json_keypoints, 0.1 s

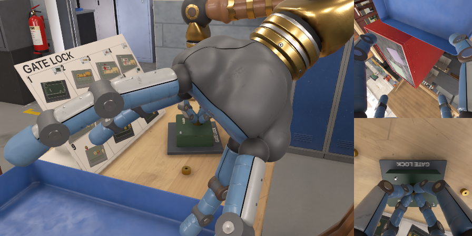R 547 -67 922, 0 0 -100, 61 79 0, 9, tips 0 -13 176, 16 -1 177, 1 15 176, -15 0 176. L 587 482 1089, 69 32 -64, -49 -45 -75, 195, tips 0 110 179, 110 0 179, 0 -110 179, -110 0 179. Base. Camera 518 700 1274, 10 -90 -42, -99 -10 -2
{"right": {"points": [547.9, -67.3, 1042.1, 538.5, -78.6, 922.2, 556.2, -55.9, 922.1], "thumb": [0.0, -13.2, 175.6], "index": [16.2, -0.9, 176.8], "middle": [0.7, 15.2, 175.5], "ring": [-14.9, 0.2, 176.3]}, "left": {"points": [504.1, 443.6, 1166.2, 534.8, 433.9, 1008.2, 639.6, 531.0, 1169.5], "thumb": [0.0, 109.7, 178.8], "index": [109.8, 0.0, 178.8], "middle": [0.0, -109.8, 178.8], "ring": [-109.8, 0.0, 178.8]}, "base": [0.0, 0.0, 0.000]}

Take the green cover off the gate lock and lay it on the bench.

{"right": {"points": [547.5, -67.9, 1051.4, 541.1, -75.9, 931.4, 553.4, -60.2, 931.4], "thumb": [0.0, 5.1, 163.3], "index": [-14.7, -0.1, 154.6], "middle": [-0.1, -12.4, 155.8], "ring": [15.1, -0.7, 154.2]}, "left": {"points": [503.1, 443.6, 1166.7, 534.0, 433.9, 1008.8, 638.6, 531.0, 1170.1], "thumb": [0.0, 109.8, 178.8], "middle": [0.0, -109.9, 178.8]}, "base": [0.2, 0.1, 0.000]}
